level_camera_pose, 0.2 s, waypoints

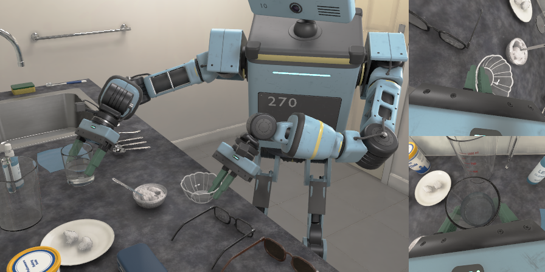R -331 527 967, -44 69 -57, -79 0 61, 75. L 25 578 916, -57 76 -31, -75 -34 56, 7. Camera 613, 0 41 91, 100 0 0
R417632492456569443421500561075 L506645479443576469425466556007

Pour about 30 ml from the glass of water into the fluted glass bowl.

R424626492463569439413497549060 L506645479443576469424467556000
